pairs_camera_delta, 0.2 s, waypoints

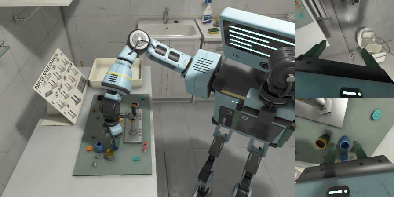R -159 197 1073, 1 77 64, 49 56 -67, 52. L 298 94 606, 0 77 64, 85 33 -40, 110. Base. Camera 912, 0 -77 -64

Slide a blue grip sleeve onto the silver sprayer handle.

R: position x=+0 y=+15 z=+12 rotation rx=+0.0 ry=+0.0 rz=+0.0 | L: position x=+0 y=+0 z=+0
